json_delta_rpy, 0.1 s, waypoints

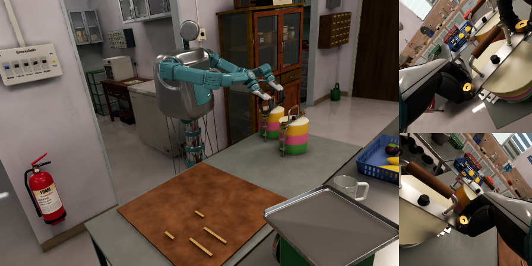R 545 -16 198, 0 0 -100, 96 -27 0, 18, tips 15 30 124, 24 62 125, 6 63 126. L 564 182 199, -1 1 -100, -96 28 1, 18, tips 16 -30 124, 24 -63 125, 6 -64 125. Base. Camera 985 -1461 714, -50 78 -38, 86 49 -11

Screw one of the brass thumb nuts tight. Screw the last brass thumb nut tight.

{"right": {"position": {"x": 1.0, "y": -0.9, "z": 0.0}, "rotation": {"roll": 0.0, "pitch": 0.1, "yaw": -15.9}, "grip": 0.04, "thumb": {"thumb_x": 1.8, "thumb_y": 14.3, "thumb_z": -4.2}, "index": {"index_x": -1.0, "index_y": -7.1, "index_z": -2.0}, "middle": {"middle_x": -0.7, "middle_y": -8.4, "middle_z": -3.0}}, "left": {"position": {"x": 0.9, "y": -1.2, "z": 0.0}, "rotation": {"roll": -0.5, "pitch": 0.0, "yaw": -15.7}, "grip": 0.03, "thumb": {"thumb_x": 0.0, "thumb_y": -11.9, "thumb_z": -2.9}, "index": {"index_x": -0.9, "index_y": 4.2, "index_z": -0.9}, "middle": {"middle_x": 0.0, "middle_y": 6.8, "middle_z": -2.0}}, "base": {"forward": 0.0, "left": -0.7, "turn_left": 0.0}}
